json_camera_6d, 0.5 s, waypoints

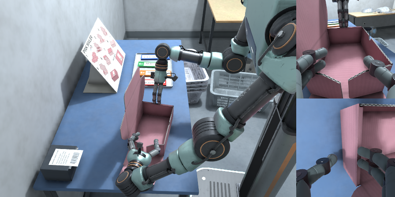R 49 4 1214, -8 94 33, -22 30 -93, 33, tips 0 -23 145, 12 28 146, -12 28 146. L -7 169 1021, 24 -49 84, 96 23 -14, 62, tips 0 39 145, 12 -38 147, -12 -42 146. Base. Camera 877, -2 -76 -65
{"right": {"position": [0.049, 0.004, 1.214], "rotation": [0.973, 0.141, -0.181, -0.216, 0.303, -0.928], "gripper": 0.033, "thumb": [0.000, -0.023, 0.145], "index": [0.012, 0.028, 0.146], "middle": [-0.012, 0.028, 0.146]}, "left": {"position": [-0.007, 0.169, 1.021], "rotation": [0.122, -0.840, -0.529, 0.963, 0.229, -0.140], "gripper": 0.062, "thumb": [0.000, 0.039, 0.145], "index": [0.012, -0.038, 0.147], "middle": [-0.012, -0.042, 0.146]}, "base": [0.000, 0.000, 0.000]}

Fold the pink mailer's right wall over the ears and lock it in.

{"right": {"position": [0.049, 0.009, 1.215], "rotation": [0.971, 0.136, -0.197, -0.233, 0.340, -0.911], "gripper": 0.022, "thumb": [0.000, -0.023, 0.145], "index": [0.012, 0.015, 0.147], "middle": [-0.012, 0.015, 0.147]}, "left": {"position": [-0.006, 0.175, 1.026], "rotation": [0.101, -0.844, -0.527, 0.965, 0.212, -0.155], "gripper": 0.067, "thumb": [0.000, 0.044, 0.145], "index": [0.012, -0.039, 0.147], "middle": [-0.012, -0.040, 0.147]}, "base": [0.000, 0.000, 0.001]}
